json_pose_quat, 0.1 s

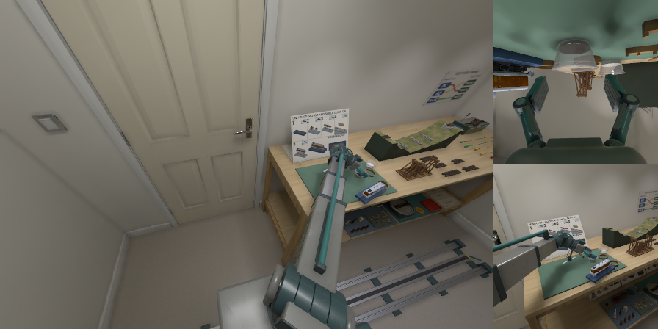R 514 -669 62, -21 -79 -58, 97 -26 0, 80. Base. Camera 34 150 756, 69 -18 -70, -25 -97 0
{"arm": {"position": [0.514, -0.669, 0.062], "rotation": [0.281, 0.704, 0.540, -0.365], "gripper": 0.080}, "base": [0.000, 0.000, 0.000]}

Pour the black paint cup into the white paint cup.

{"arm": {"position": [0.514, -0.669, 0.042]}}
